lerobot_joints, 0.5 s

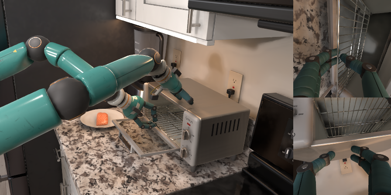R joints 131 37 -101 45 -79 49 129, 799 -77 230, 73 16 -67, -8 99 15, 35, tips 0 -25 144, 12 28 146, -12 27 146. L joints 136 33 -121 76 -111 43 91, 735 31 107, 79 -1 -61, 61 0 79, 0, tips 0 4 142, 12 -13 146, -12 -13 146. Torso joints 429. Camera 261 -841 587, 42 83 -36, 90 -44 4
{"right_j1.pos": 131.0, "right_j2.pos": 36.9, "right_j3.pos": -100.8, "right_j4.pos": 44.6, "right_j5.pos": -79.2, "right_j6.pos": 49.4, "right_j7.pos": 128.6, "right_grip.pos": 28, "right_thumb_x.pos": 0.0, "right_thumb_y.pos": -24.9, "right_thumb_z.pos": 144.3, "right_index_x.pos": 11.5, "right_index_y.pos": 27.9, "right_index_z.pos": 145.5, "right_middle_x.pos": -11.5, "right_middle_y.pos": 27.1, "right_middle_z.pos": 146.3, "left_j1.pos": 135.9, "left_j2.pos": 33.5, "left_j3.pos": -121.1, "left_j4.pos": 76.1, "left_j5.pos": -110.7, "left_j6.pos": 43.4, "left_j7.pos": 90.8, "left_grip.pos": 0, "left_thumb_x.pos": 0.0, "left_thumb_y.pos": 3.6, "left_thumb_z.pos": 142.5, "left_index_x.pos": 11.5, "left_index_y.pos": -12.6, "left_index_z.pos": 146.1, "left_middle_x.pos": -11.5, "left_middle_y.pos": -12.9, "left_middle_z.pos": 145.8, "t1.pos": 429.3}

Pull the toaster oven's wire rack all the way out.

{"right_j1.pos": 130.3, "right_j2.pos": 36.1, "right_j3.pos": -101.0, "right_j4.pos": 43.6, "right_j5.pos": -79.1, "right_j6.pos": 49.9, "right_j7.pos": 127.9, "right_grip.pos": 31, "right_thumb_x.pos": 0.0, "right_thumb_y.pos": -28.0, "right_thumb_z.pos": 145.3, "right_index_x.pos": 11.5, "right_index_y.pos": 26.9, "right_index_z.pos": 146.5, "right_middle_x.pos": -11.5, "right_middle_y.pos": 27.3, "right_middle_z.pos": 146.3, "left_j1.pos": 140.9, "left_j2.pos": 37.8, "left_j3.pos": -121.2, "left_j4.pos": 91.9, "left_j5.pos": -116.6, "left_j6.pos": 49.0, "left_j7.pos": 102.0, "left_grip.pos": 0, "left_thumb_x.pos": 0.0, "left_thumb_y.pos": -15.5, "left_thumb_z.pos": 131.0, "left_index_x.pos": 11.5, "left_index_y.pos": 9.4, "left_index_z.pos": 136.2, "left_middle_x.pos": -11.5, "left_middle_y.pos": 7.8, "left_middle_z.pos": 136.2, "t1.pos": 427.7}
